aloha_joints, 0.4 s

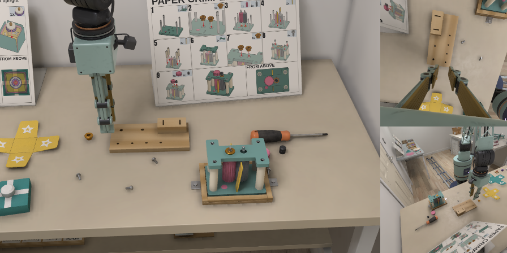R joints 28 36 107 -2 38 63, 676 -351 88, -1 -1 -100, -100 0 1, 35. Torso joints 46. Base. Camera -322 -510 869, 77 -3 -63, -5 -100 0
[0.490, 0.627, 1.867, -0.029, 0.655, 1.104, 0.20, 0.046, 0.000, 0.000, 0.000]

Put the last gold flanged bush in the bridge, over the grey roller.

[0.412, 0.658, 1.875, 0.000, 0.613, 1.158, 0.20, 0.046, 0.000, 0.000, 0.000]
